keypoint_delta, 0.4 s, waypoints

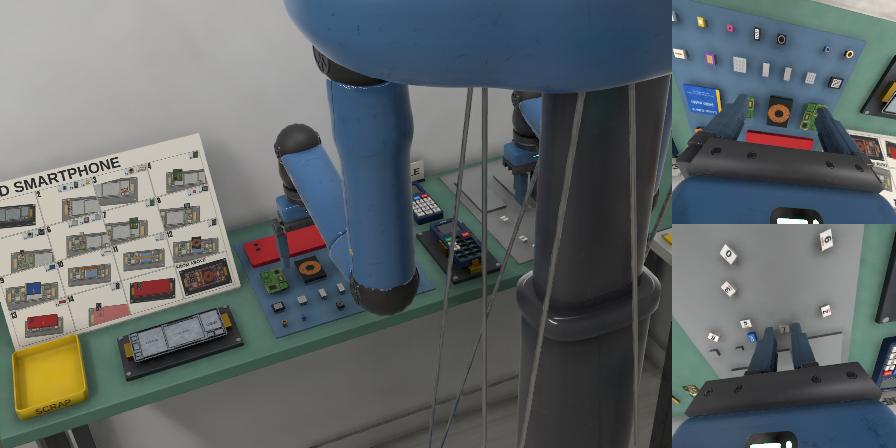R 301 971 1444, -1 100 -1, -95 -1 -33, 23. L -129 923 1245, 0 100 0, -94 0 -34, 94. Base. Camera 1006, -5 57 82, 100 9 0

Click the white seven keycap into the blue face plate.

R499516500500500501500501501 L500500500 B500500500
